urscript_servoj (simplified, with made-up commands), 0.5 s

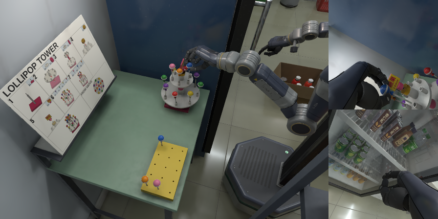R joints -30 -53 25 126 -5 -44 22, 261 -311 855, -2 -21 -98, 100 -7 0, 0, tips 33 78 95, 29 110 122, 6 40 64, -10 37 59, -22 38 55. L joints -17 6 17 116 9 -50 -33, 548 180 1048, 62 16 -77, -75 41 -52, 17, tips 15 -31 124, 24 -63 125, 6 -64 125, -10 -43 56, -22 -41 51. Torso joints 660. Base. Camera 303 864 1652, 30 -55 -78, -89 -46 -1
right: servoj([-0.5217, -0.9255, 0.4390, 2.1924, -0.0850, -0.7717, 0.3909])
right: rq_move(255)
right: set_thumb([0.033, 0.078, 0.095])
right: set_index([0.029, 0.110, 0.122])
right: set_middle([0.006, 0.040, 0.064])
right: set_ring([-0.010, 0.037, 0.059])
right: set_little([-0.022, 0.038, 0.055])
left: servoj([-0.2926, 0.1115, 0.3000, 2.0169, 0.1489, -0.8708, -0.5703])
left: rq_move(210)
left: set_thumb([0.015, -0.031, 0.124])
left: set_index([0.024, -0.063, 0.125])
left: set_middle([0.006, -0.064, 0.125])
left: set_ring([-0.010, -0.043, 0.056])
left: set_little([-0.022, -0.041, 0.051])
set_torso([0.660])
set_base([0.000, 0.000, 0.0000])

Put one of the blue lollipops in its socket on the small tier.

right: set_index([0.028, 0.109, 0.122])
right: set_middle([0.006, 0.041, 0.064])
left: servoj([-0.2893, 0.0950, 0.2999, 1.9867, 0.1624, -0.8250, -0.5810])
left: rq_move(250)
left: set_thumb([0.015, -0.044, 0.120])
left: set_index([0.023, -0.056, 0.123])
left: set_middle([0.006, -0.058, 0.122])
left: set_ring([-0.010, -0.043, 0.055])
set_base([0.000, 0.000, 0.0005])
